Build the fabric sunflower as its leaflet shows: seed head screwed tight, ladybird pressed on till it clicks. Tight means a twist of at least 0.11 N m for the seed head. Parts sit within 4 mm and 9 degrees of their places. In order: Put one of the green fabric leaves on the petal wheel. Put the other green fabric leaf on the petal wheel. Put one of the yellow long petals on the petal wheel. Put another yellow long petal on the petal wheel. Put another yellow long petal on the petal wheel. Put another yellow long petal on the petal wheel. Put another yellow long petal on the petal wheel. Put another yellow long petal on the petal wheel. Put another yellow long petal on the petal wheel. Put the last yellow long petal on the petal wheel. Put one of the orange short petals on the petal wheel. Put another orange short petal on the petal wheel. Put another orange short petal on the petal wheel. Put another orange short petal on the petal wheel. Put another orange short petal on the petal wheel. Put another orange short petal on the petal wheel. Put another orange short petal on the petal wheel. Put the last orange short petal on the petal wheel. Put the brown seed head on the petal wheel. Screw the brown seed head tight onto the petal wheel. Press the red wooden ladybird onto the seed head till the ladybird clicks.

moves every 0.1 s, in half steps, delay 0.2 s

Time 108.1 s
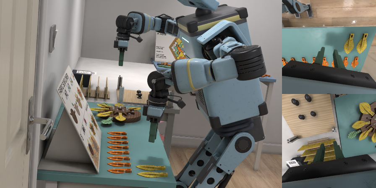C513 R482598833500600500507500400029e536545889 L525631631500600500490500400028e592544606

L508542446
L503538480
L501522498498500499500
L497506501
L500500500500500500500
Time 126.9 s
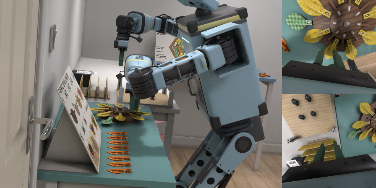C513 R482598833500600500507500400029e536545889 L505632741500600500535500594028e511585664

L489496463500414500500e509490465
L489496465500414500500e513496468
L491498465501412498500e518508472
L492500468501412498500e516502472
L492500468500414500500e509490472
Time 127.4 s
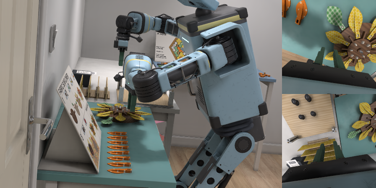C513 R482598833499600500507500400029e536545889 L502631732500600500462500592028e514585656

L490498467500414500500e513496473
L492500468500414500500
L491500470500414500500
L489502469500412500500e518506478
L489500469500412500500e511490472
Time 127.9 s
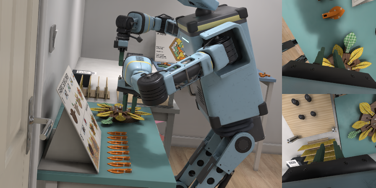C513 R482598833500600500507500400029e536545889 L500630723500600500406500534028e518586649

L490500467500414500500e513490473
L492500468501414498500
L491500465501414498500
L490500465500414500500
L489500465500412500500
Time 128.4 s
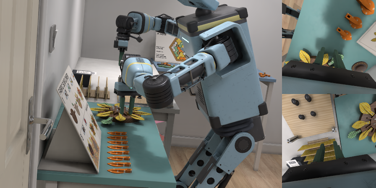C513 R482598833499600500507500400029e536545889 L497631714500600500411500454028e523586642

L489504463500412500500
L489506458500414500500
L489512458500420500500
L487522456500430500500
L488532460500448500500
